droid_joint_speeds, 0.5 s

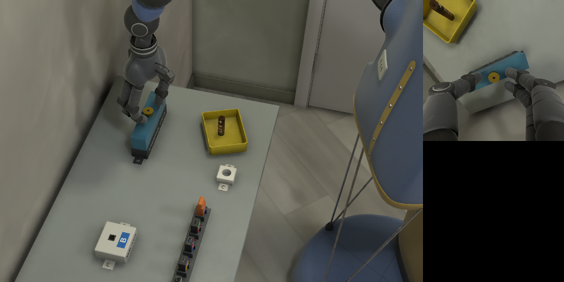R joints 121 30 -116 114 -70 20 129, 695 -109 900, -1 0 -100, 74 67 0, 47, tips 0 -35 177, 15 34 178, -15 34 178. Torso joints 528. Camera 674 1102 2117, -7 -66 -74, -100 9 2

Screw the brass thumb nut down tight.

[0.16, 0.09, 0.06, 0.17, 0.02, -0.10, -0.12, 0.60, 0.000, 0.000, -0.001, 0.000, 0.000, 0.000, 0.000, 0.000, 0.000, 0.000]
